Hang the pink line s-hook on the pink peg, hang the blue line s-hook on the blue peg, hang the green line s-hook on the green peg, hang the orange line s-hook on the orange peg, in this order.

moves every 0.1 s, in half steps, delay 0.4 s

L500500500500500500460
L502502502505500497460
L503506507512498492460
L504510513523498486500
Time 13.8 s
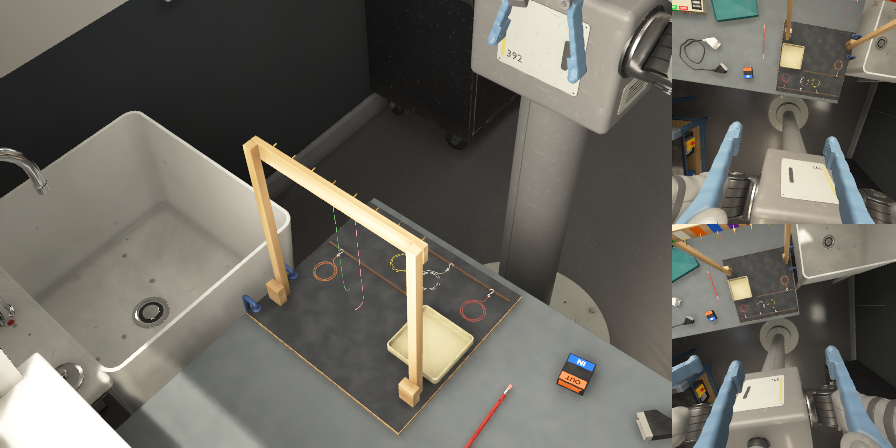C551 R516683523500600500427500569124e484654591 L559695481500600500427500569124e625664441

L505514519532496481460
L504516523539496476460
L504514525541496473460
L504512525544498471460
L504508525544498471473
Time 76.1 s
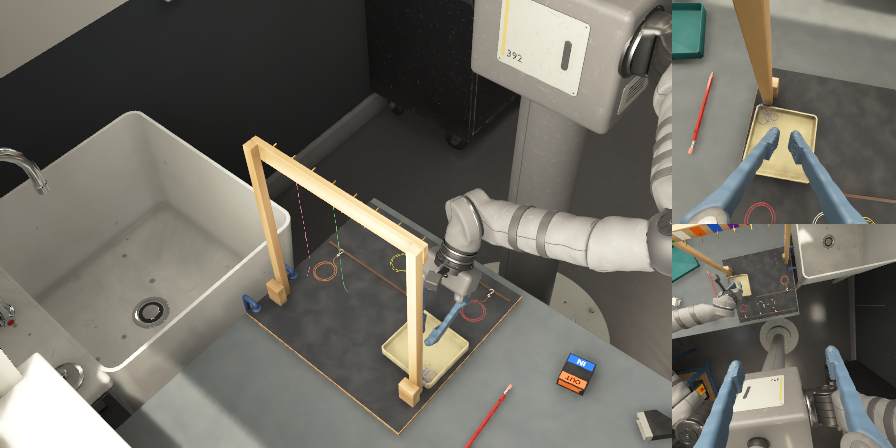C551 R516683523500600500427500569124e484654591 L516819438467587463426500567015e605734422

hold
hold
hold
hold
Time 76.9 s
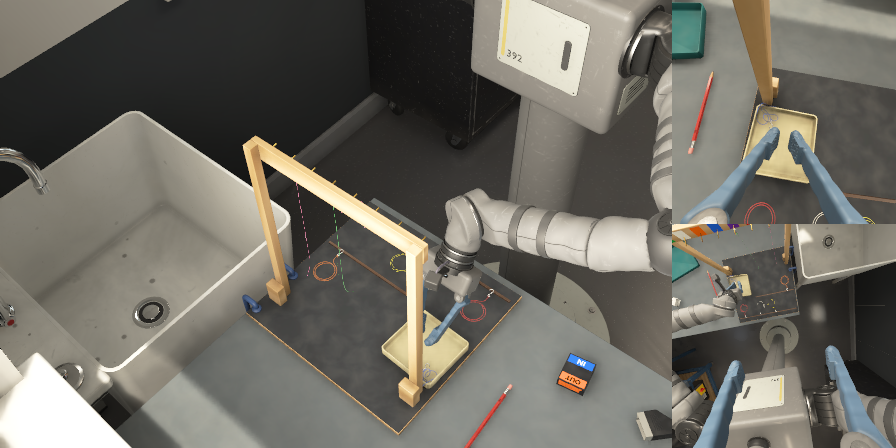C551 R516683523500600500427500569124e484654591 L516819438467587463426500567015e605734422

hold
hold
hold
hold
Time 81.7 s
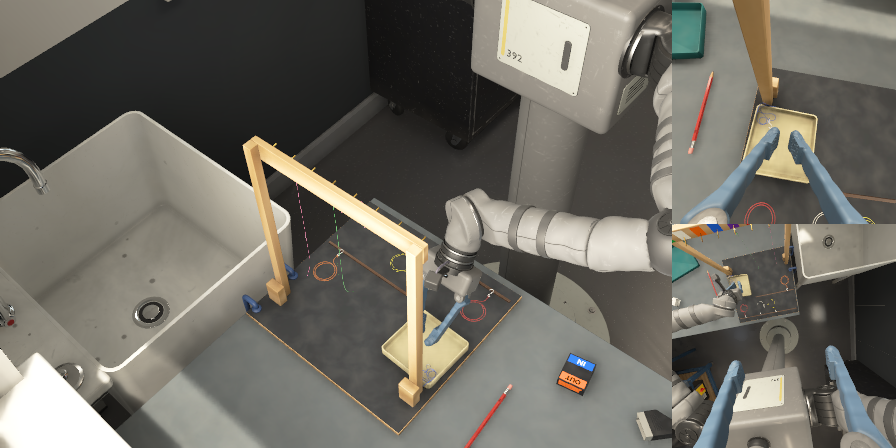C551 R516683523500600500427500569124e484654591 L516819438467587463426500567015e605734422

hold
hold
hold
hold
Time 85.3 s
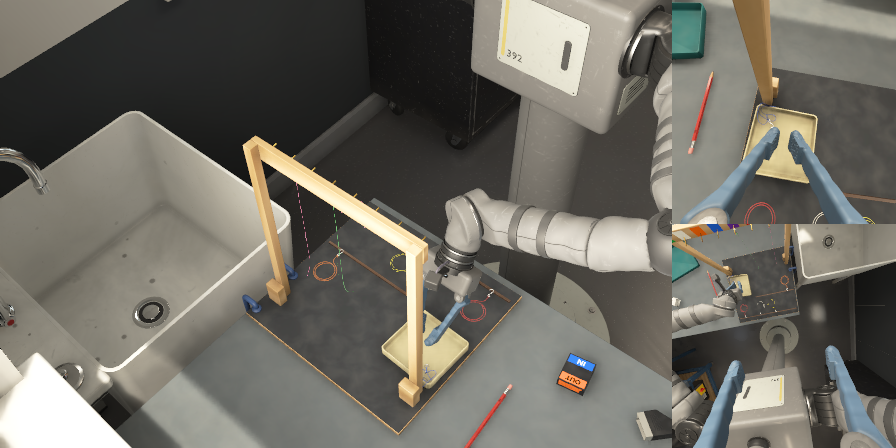C551 R516683523500600500427500569124e484654591 L516819438467587463426500567015e605734422

hold
hold
hold
hold
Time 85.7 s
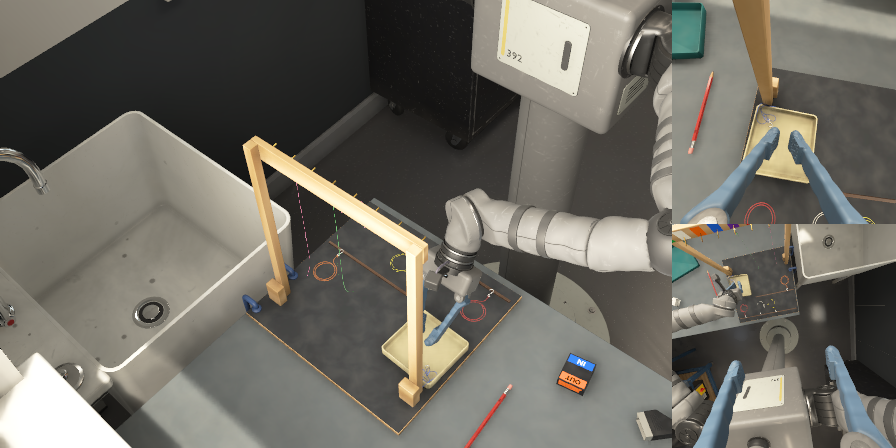C551 R516683523500600500427500569124e484654591 L516819438467587463426500567015e605734422

hold
hold
hold
hold
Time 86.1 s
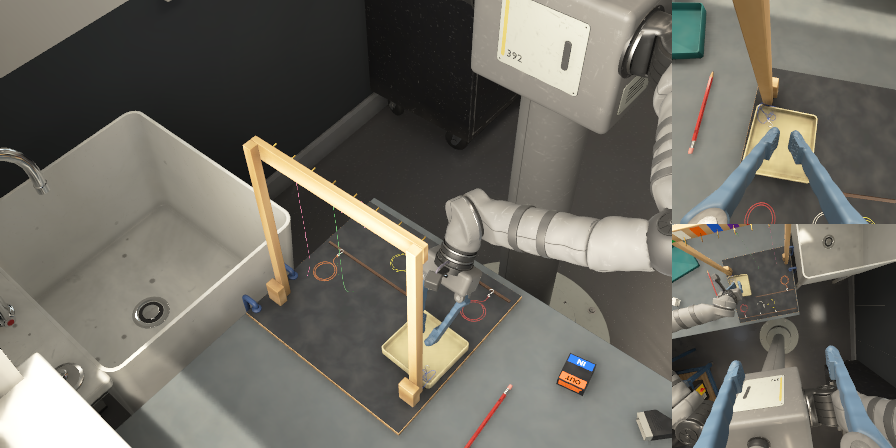C551 R516683523500600500427500569124e484654591 L516819438467587463426500567015e605734422

hold
hold
hold
hold
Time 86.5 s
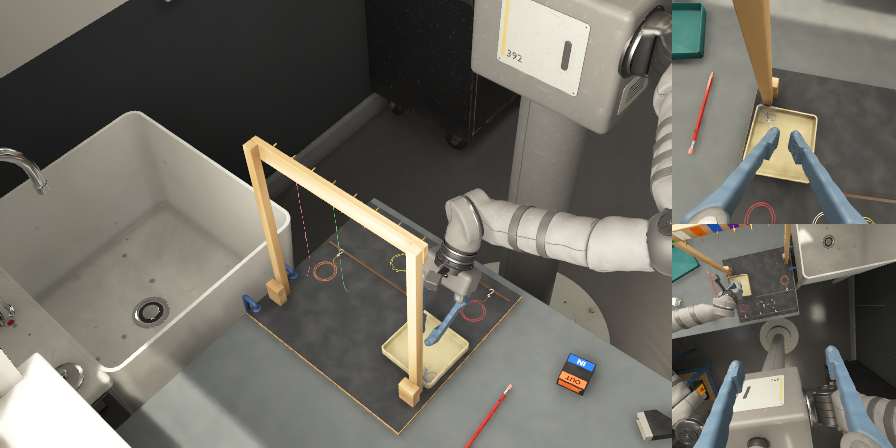C551 R516683523500600500427500569124e484654591 L516819438467587463426500567015e605734422

hold
hold
hold
hold
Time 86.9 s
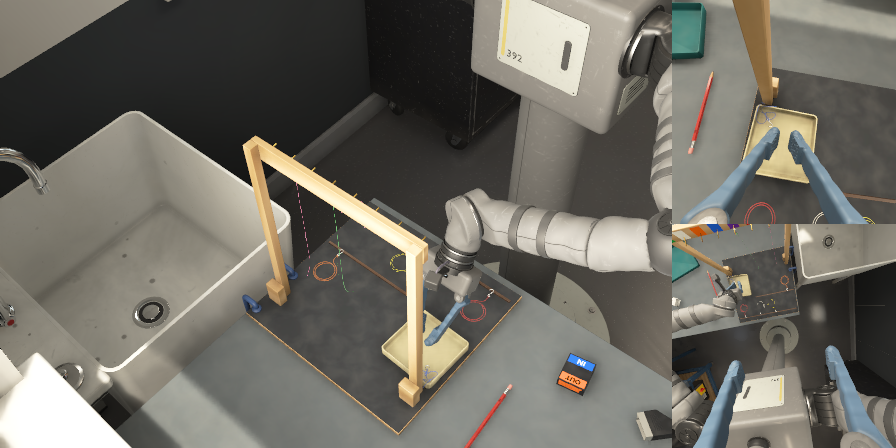C551 R516683523500600500427500569124e484654591 L516819438467587463426500567015e605734422

hold
hold
hold
hold
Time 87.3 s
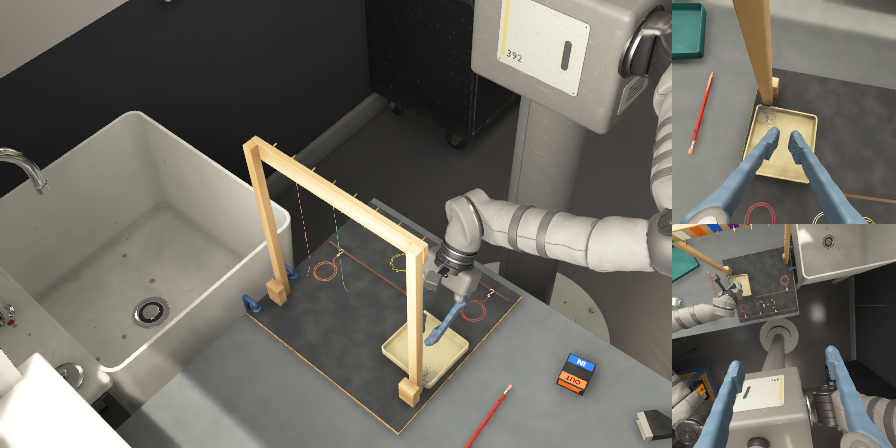C551 R516683523500600500427500569124e484654591 L516819438467587463426500567015e605734422

hold
hold
hold
hold
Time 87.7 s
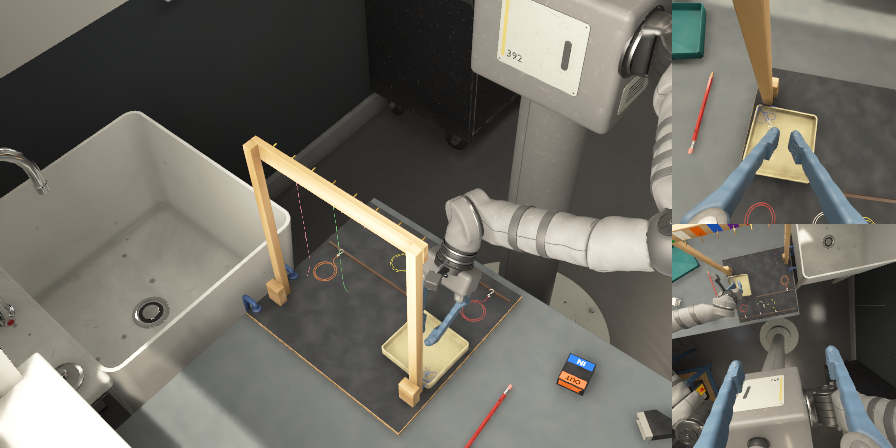C551 R516683523500600500427500569124e484654591 L516819438467587463426500567015e605734422

hold
hold
hold
hold
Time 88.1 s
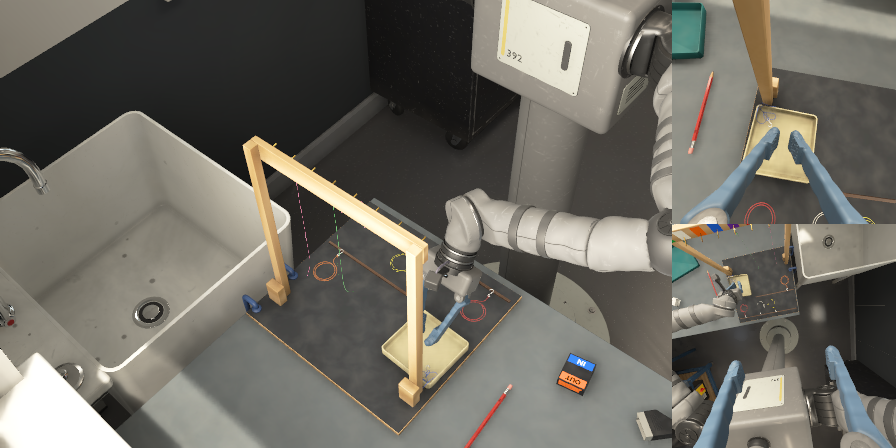C551 R516683523500600500427500569124e484654591 L516819438467587463426500567015e605734422

hold
hold
hold
hold
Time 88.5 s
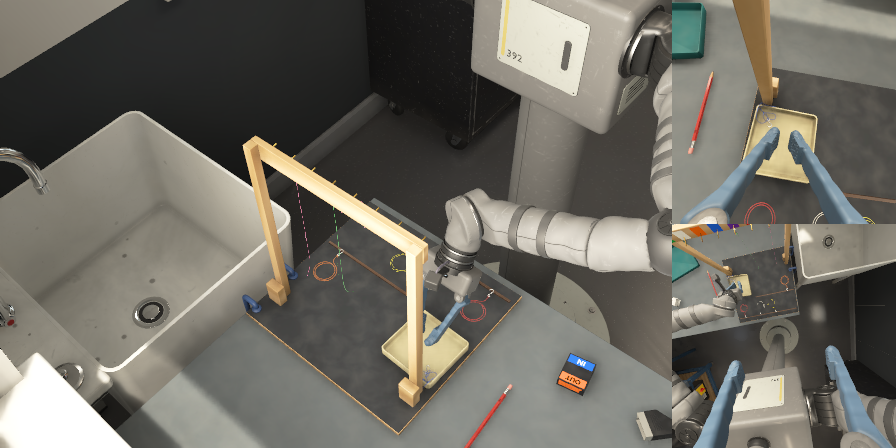C551 R516683523500600500427500569124e484654591 L516819438467587463426500567015e605734422

hold
hold
hold
hold
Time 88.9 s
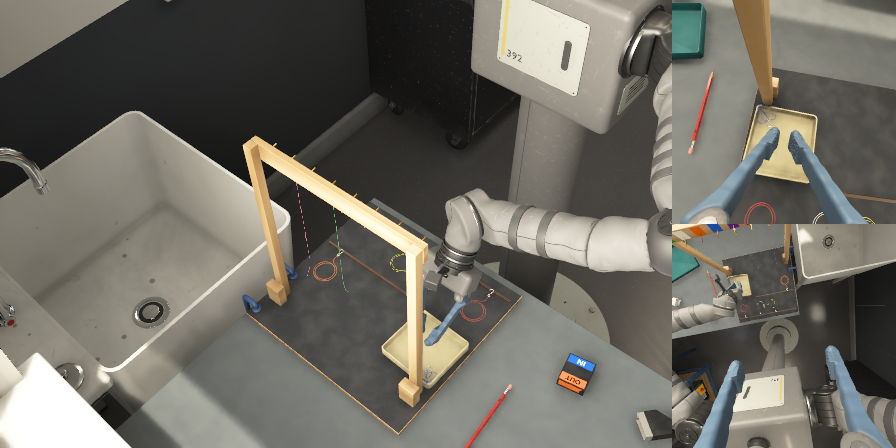C551 R516683523500600500427500569124e484654591 L516819438467587463426500567015e605734422

hold
hold
hold
hold
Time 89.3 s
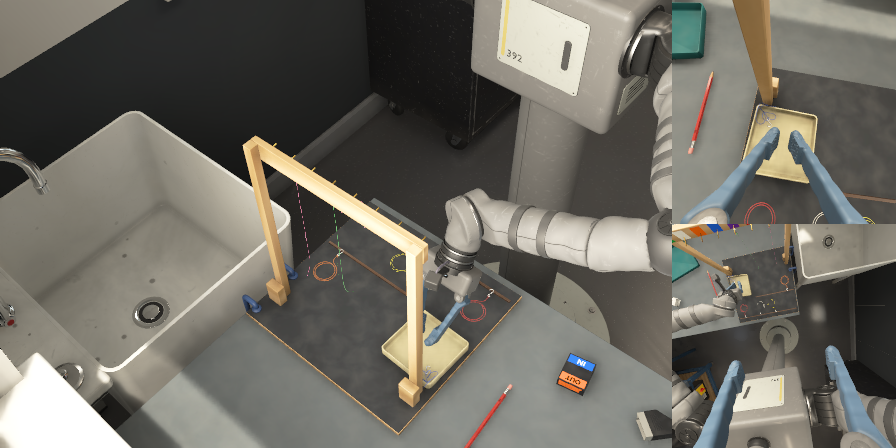C551 R516683523500600500427500569124e484654591 L516819438467587463426500567015e605734422

hold
hold
hold
hold
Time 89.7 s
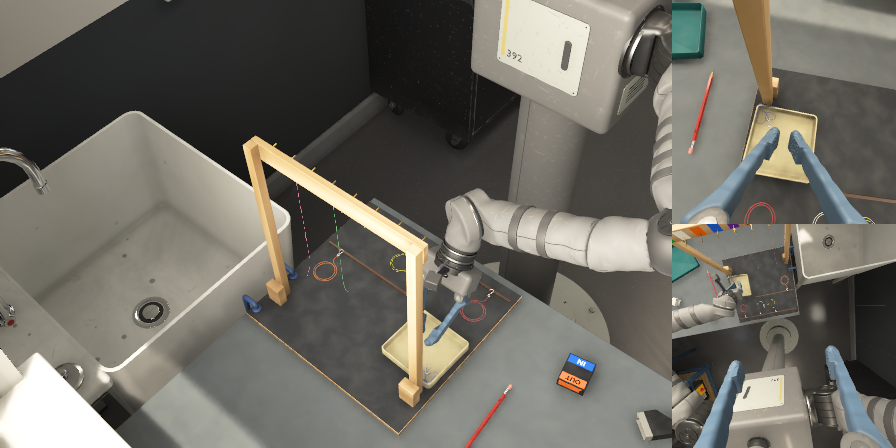C551 R516683523500600500427500569124e484654591 L516819438467587463426500567015e605734422

hold
hold
hold
hold
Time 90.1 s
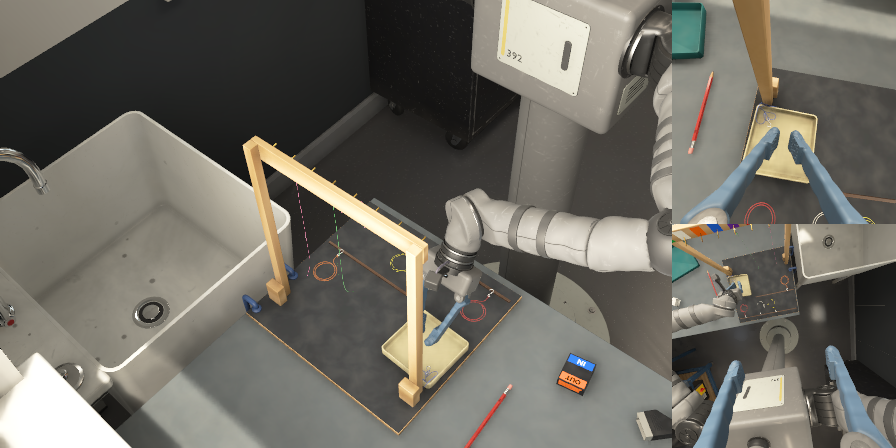C551 R516683523500600500427500569124e484654591 L516819438467587463426500567015e605734422

hold
hold
hold
hold
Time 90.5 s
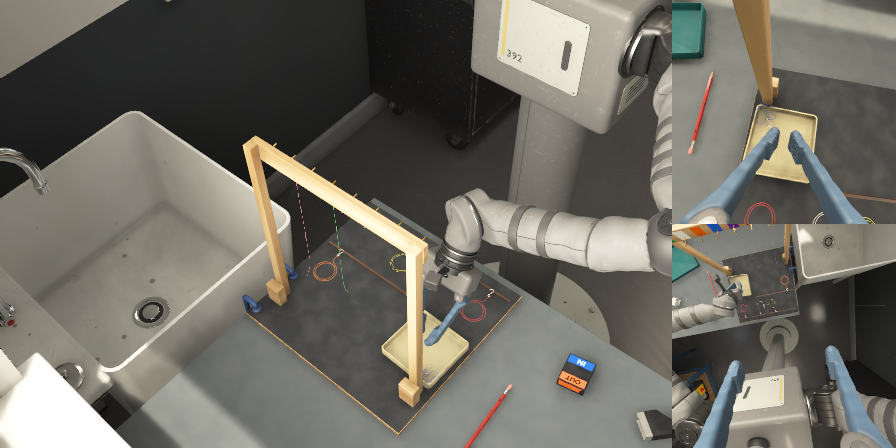C551 R516683523500600500427500569124e484654591 L516819438467587463426500567015e605734422

hold
hold
hold
hold
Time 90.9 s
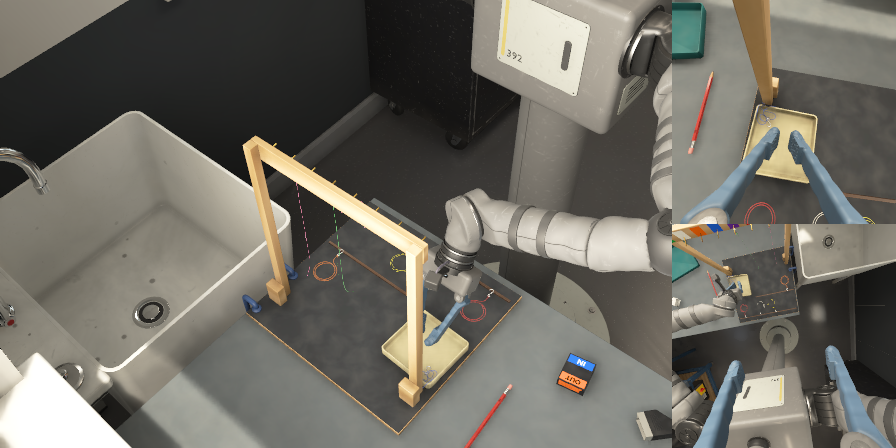C551 R516683523500600500427500569124e484654591 L516819438467587463426500567015e605734422

hold
hold
hold
hold
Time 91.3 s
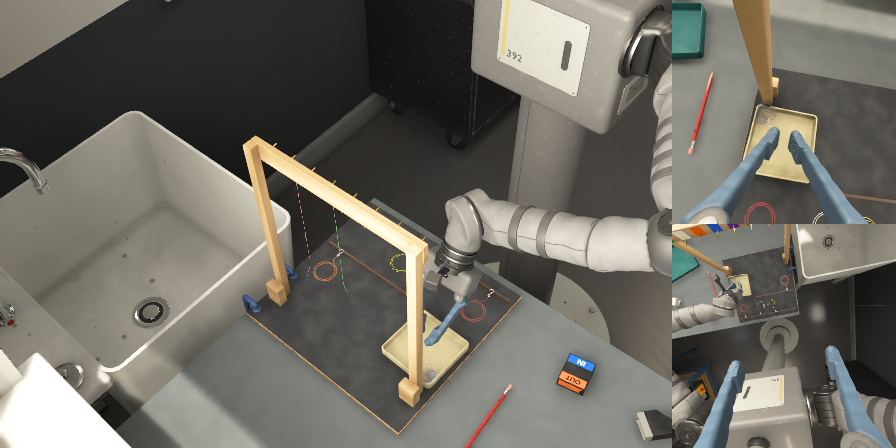C551 R516683523500600500427500569124e484654591 L516819438467587463426500567015e605734422

hold
hold
hold
hold
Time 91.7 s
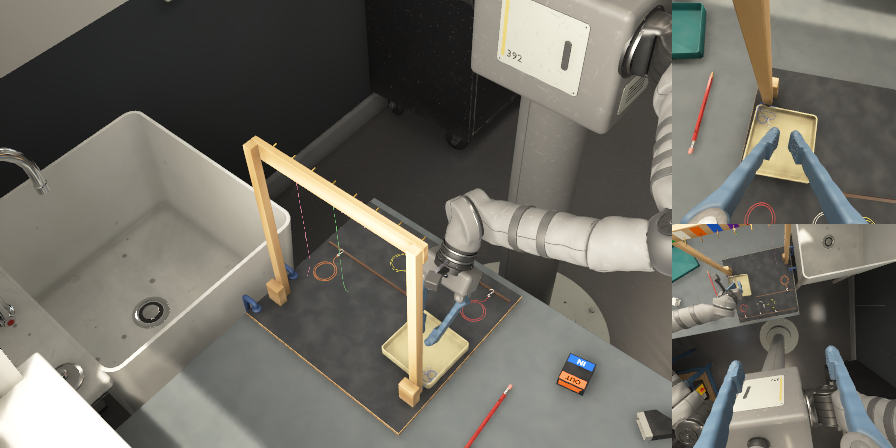C551 R516683523500600500427500569124e484654591 L516819438467587463426500567015e605734422

hold
hold
hold
hold
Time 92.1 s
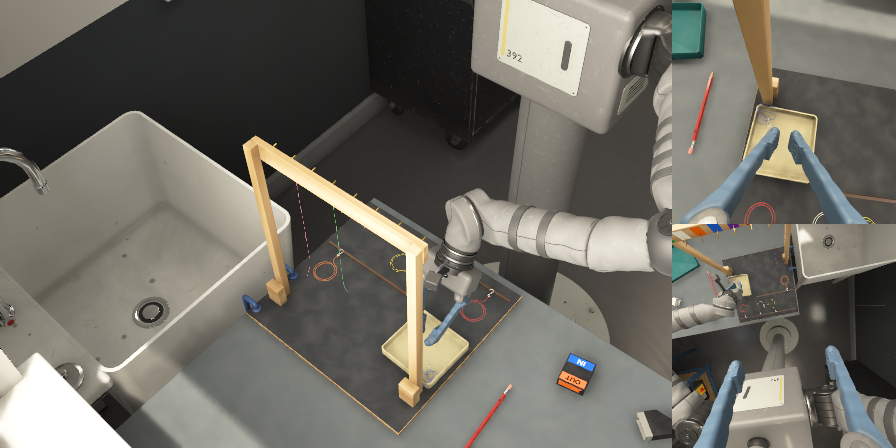C551 R516683523500600500427500569124e484654591 L516819438467587463426500567015e605734422

hold
hold
hold
hold
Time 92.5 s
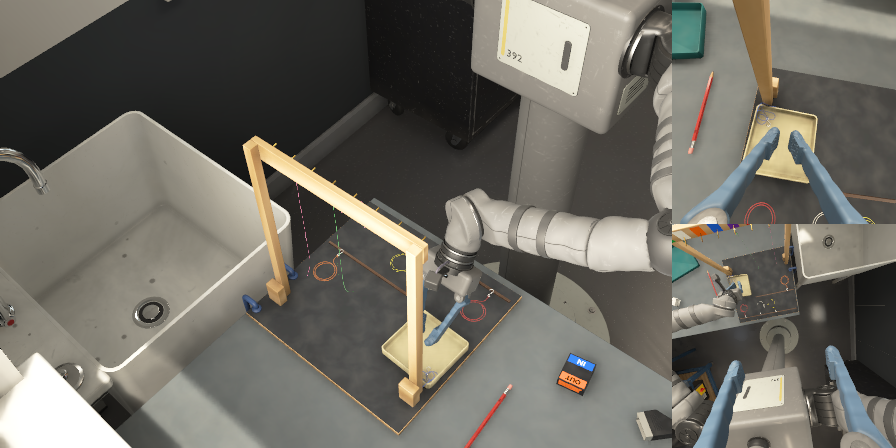C551 R516683523500600500427500569124e484654591 L516819438467587463426500567015e605734422

hold
hold
hold
hold
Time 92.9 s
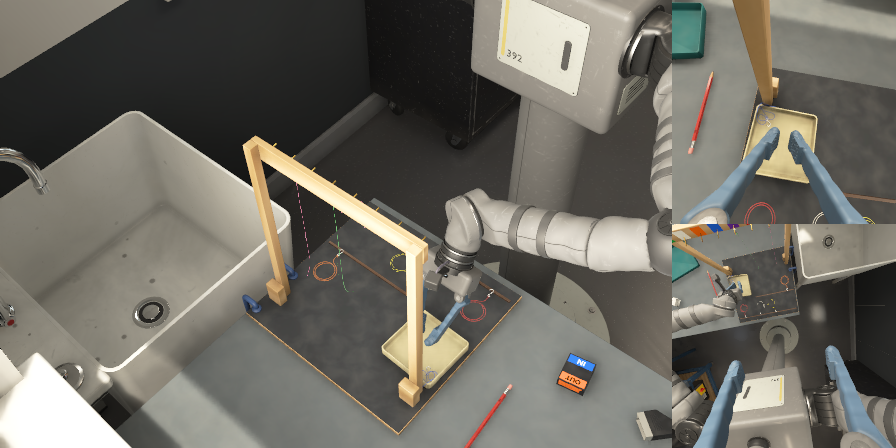C551 R516683523500600500427500569124e484654591 L516819438467587463426500567015e605734422

hold
hold
hold
hold
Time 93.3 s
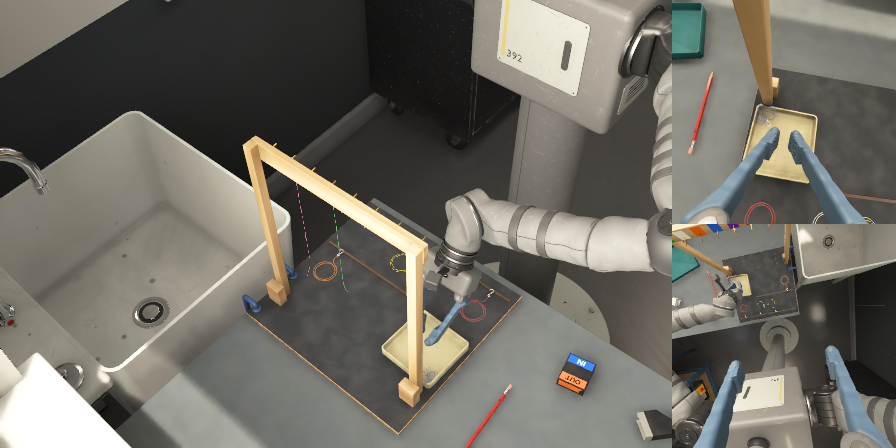C551 R516683523500600500427500569124e484654591 L516819438467587463426500567015e605734422

hold
hold
hold
hold
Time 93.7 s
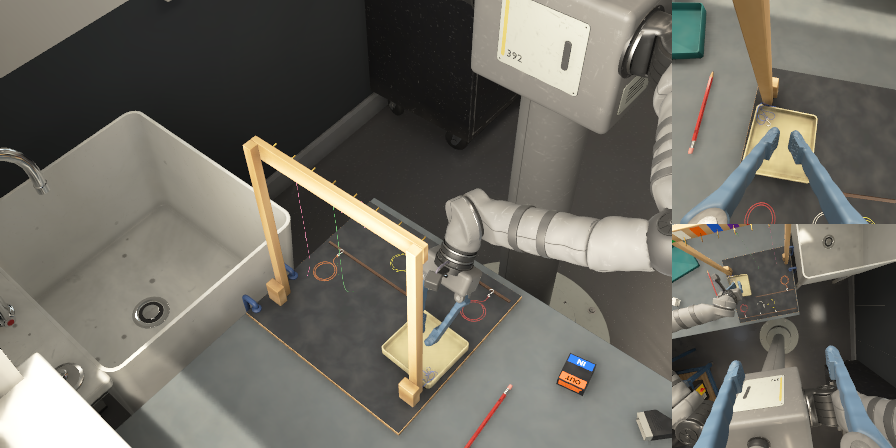C551 R516683523500600500427500569124e484654591 L516819438467587463426500567015e605734422

hold
hold
hold
hold
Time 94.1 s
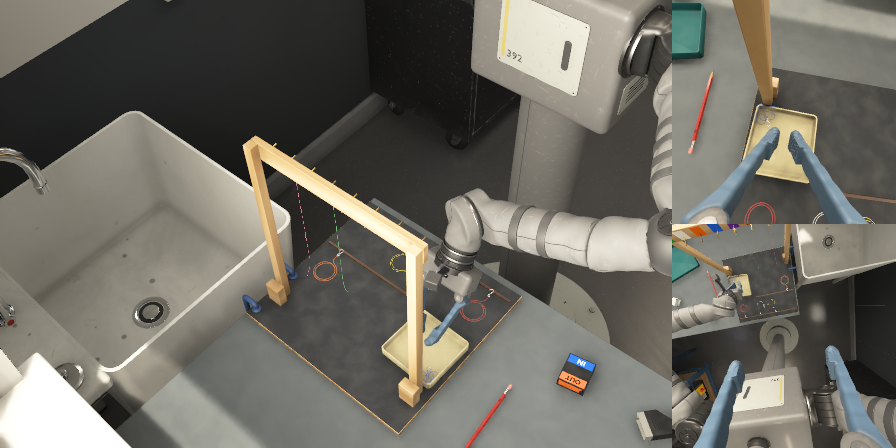C551 R516683523500600500427500569124e484654591 L516819438467587463426500567015e605734422

hold
hold
hold
hold
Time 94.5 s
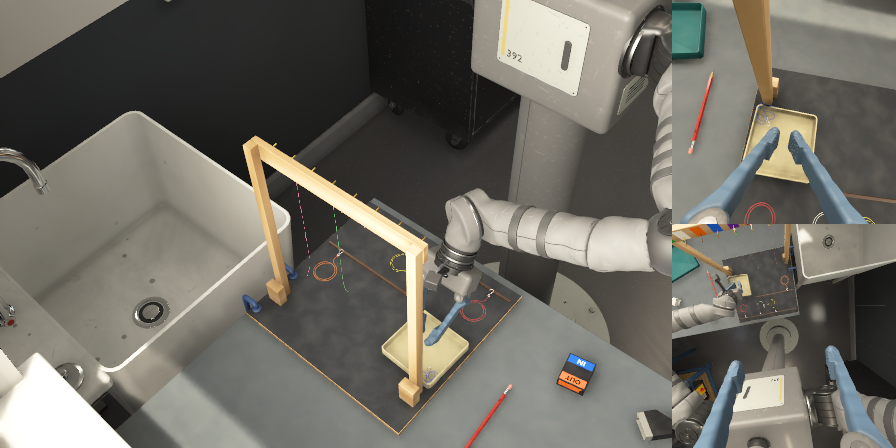C551 R516683523500600500427500569124e484654591 L516819438467587463426500567015e605734422

hold
hold
hold
hold
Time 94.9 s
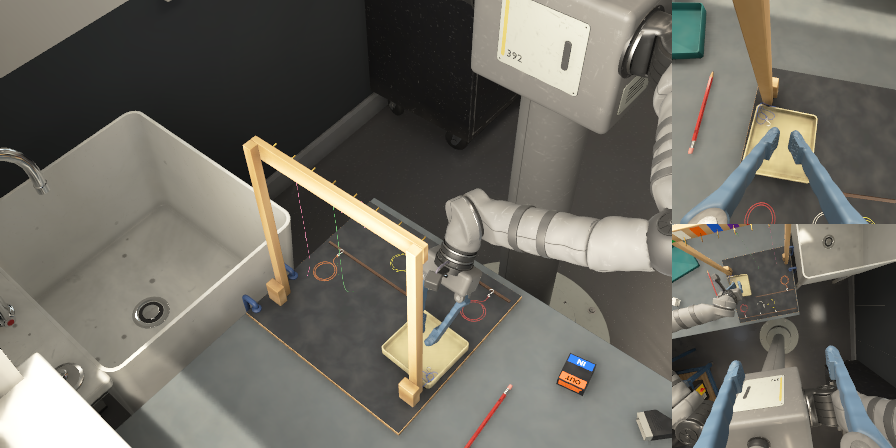C551 R516683523500600500427500569124e484654591 L516819438467587463426500567015e605734422

hold
hold
hold
hold
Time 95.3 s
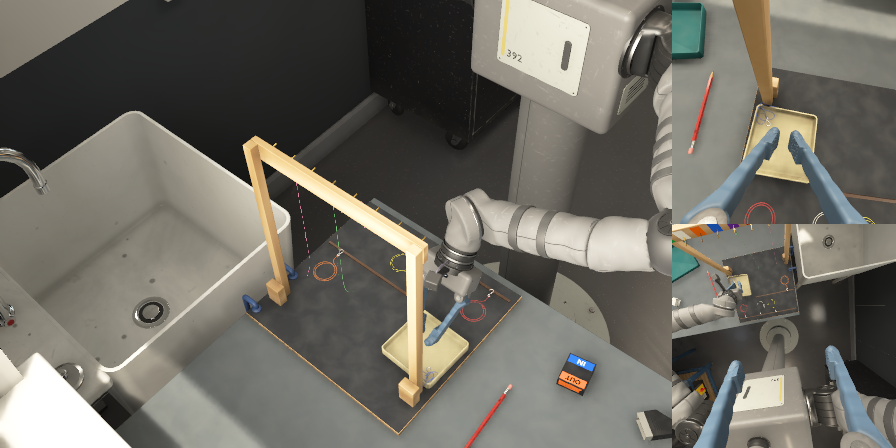C551 R516683523500600500427500569124e484654591 L516819438467587463426500567015e605734422

hold
hold
hold
hold
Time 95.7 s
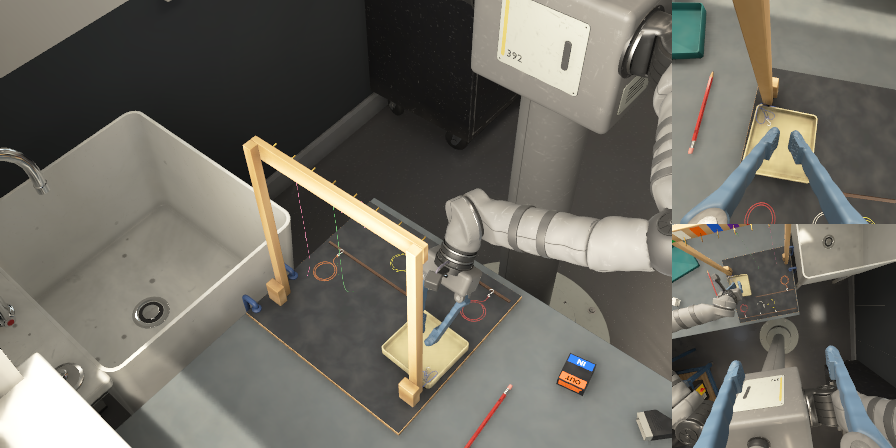C551 R516683523500600500427500569124e484654591 L516819438467587463426500567015e605734422

hold
hold
hold
hold
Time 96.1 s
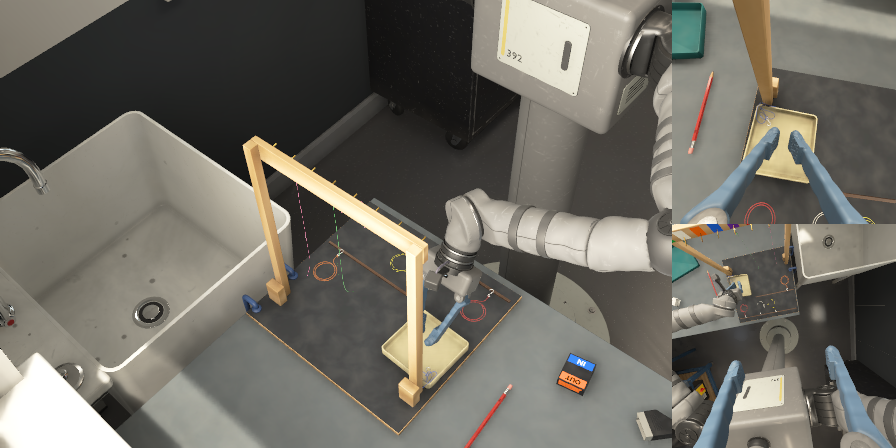C551 R516683523500600500427500569124e484654591 L516819438467587463426500567015e605734422

hold
hold
hold
hold
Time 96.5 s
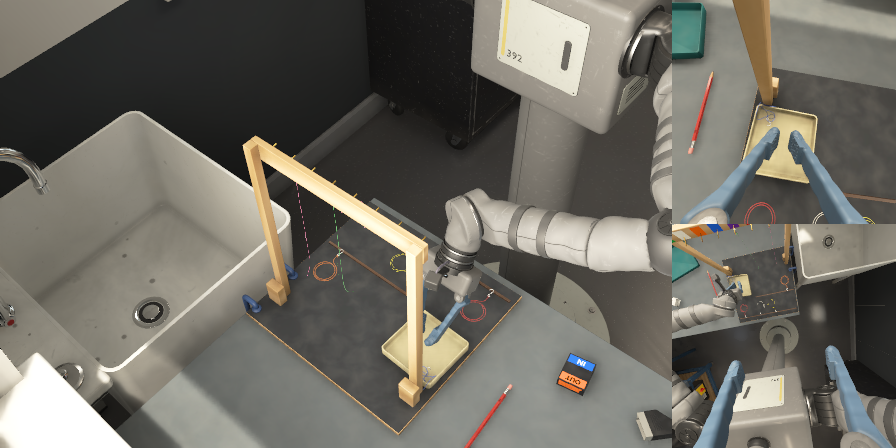C551 R516683523500600500427500569124e484654591 L516819438467587463426500567015e605734422

hold
hold
hold
hold
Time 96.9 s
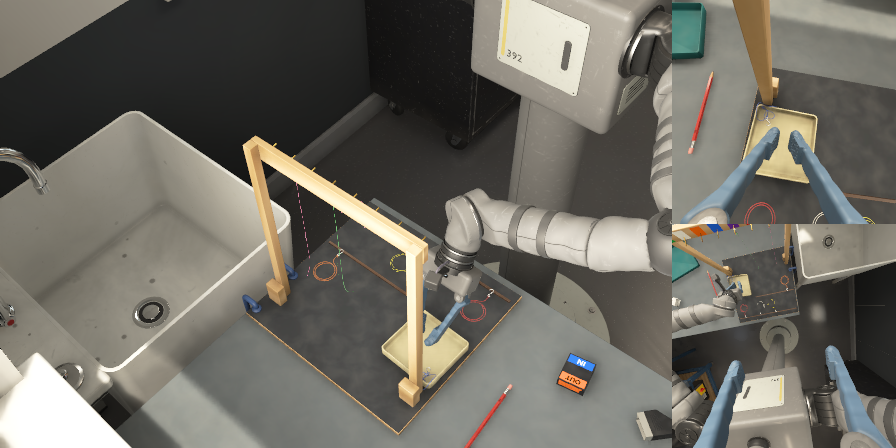C551 R516683523500600500427500569124e484654591 L516819438467587463426500567015e605734422

hold
hold
hold
hold
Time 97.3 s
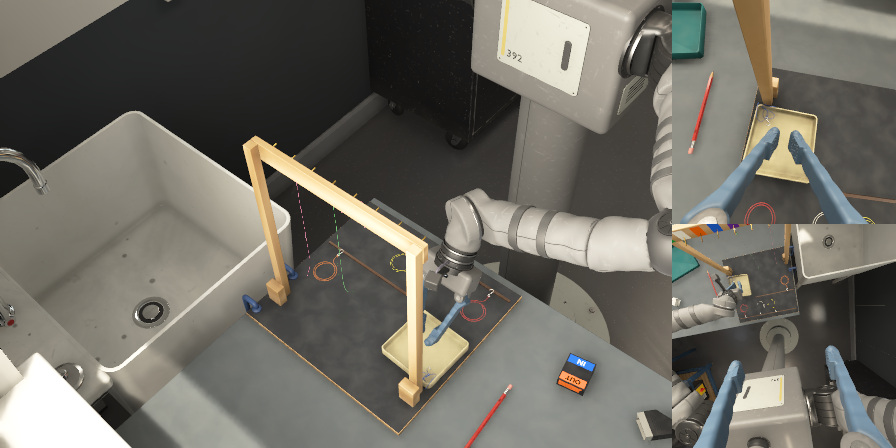C551 R516683523500600500427500569124e484654591 L516819438467587463426500567015e605734422

hold
hold
hold
hold
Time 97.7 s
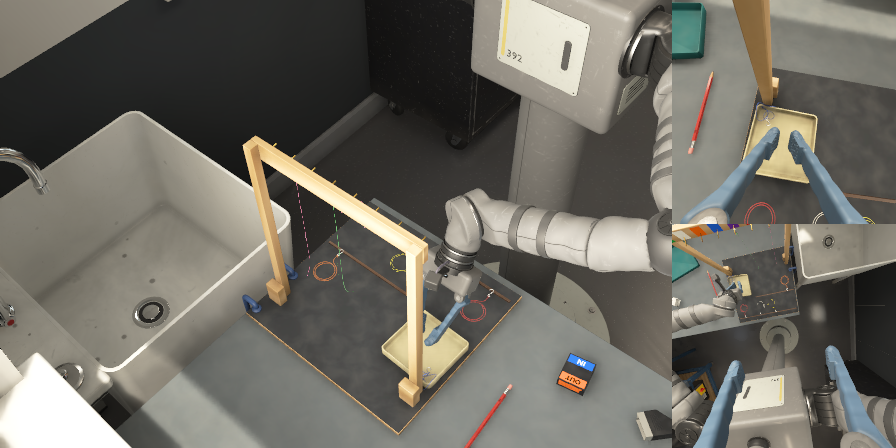C551 R516683523500600500427500569124e484654591 L516819438467587463426500567015e605734422

hold
hold
hold
hold
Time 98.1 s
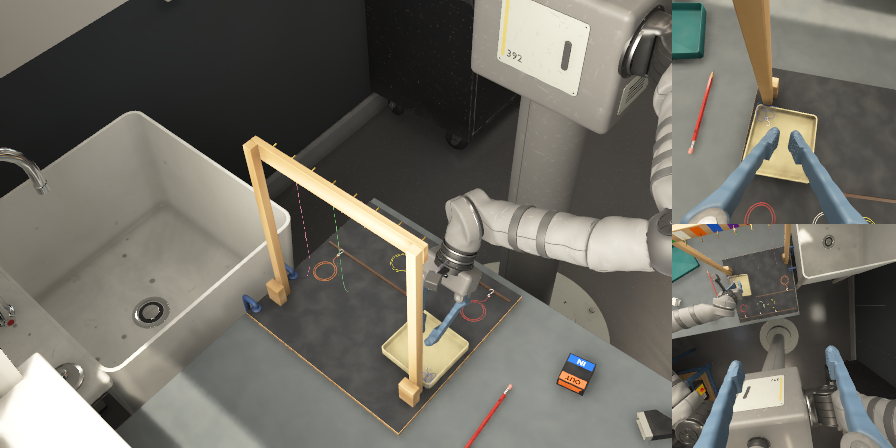C551 R516683523500600500427500569124e484654591 L516819438467587463426500567015e605734422

hold
hold
hold
hold
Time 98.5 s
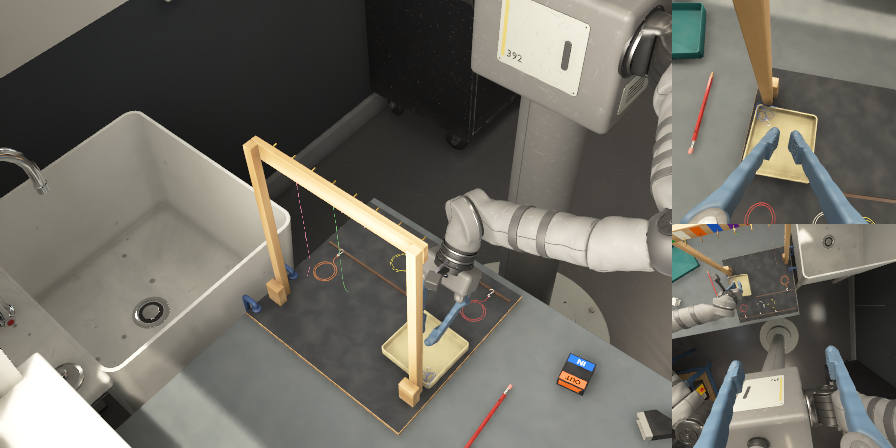C551 R516683523500600500427500569124e484654591 L516819438467587463426500567015e605734422

hold
hold
hold
hold
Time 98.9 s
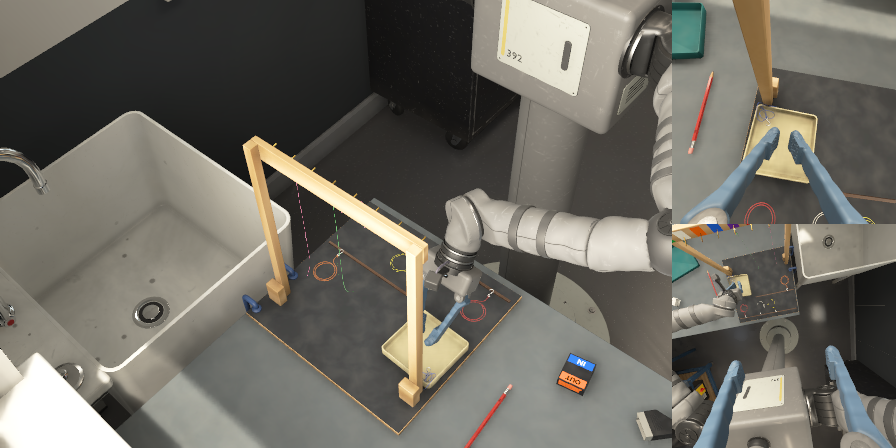C551 R516683523500600500427500569124e484654591 L516819438467587463426500567015e605734422

hold
hold
hold
hold
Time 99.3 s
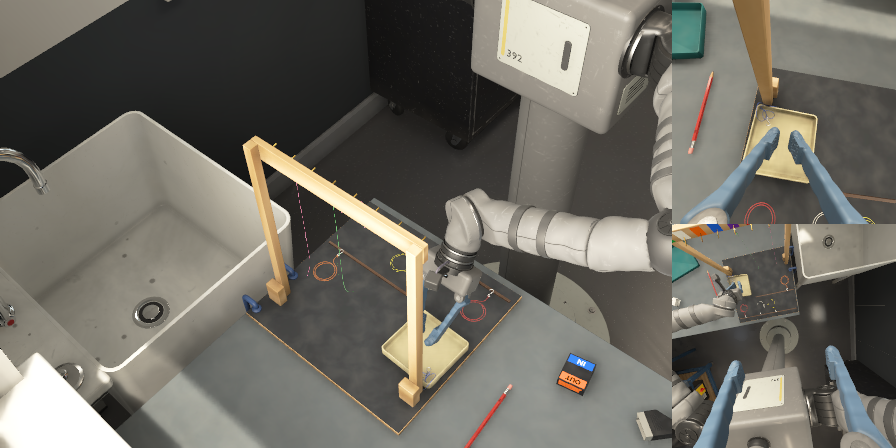C551 R516683523500600500427500569124e484654591 L516819438467587463426500567015e605734422

hold
hold
hold
hold
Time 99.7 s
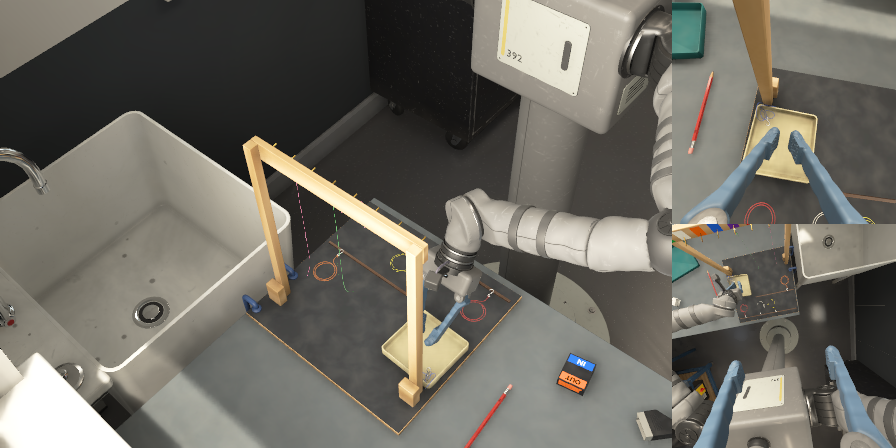C551 R516683523500600500427500569124e484654591 L516819438467587463426500567015e605734422

hold
hold
hold
hold
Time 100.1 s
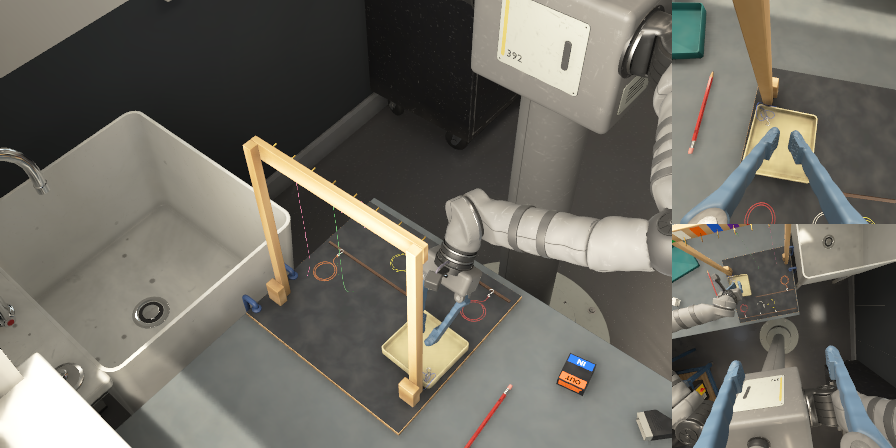C551 R516683523500600500427500569124e484654591 L516819438467587463426500567015e605734422

hold
hold
hold
hold
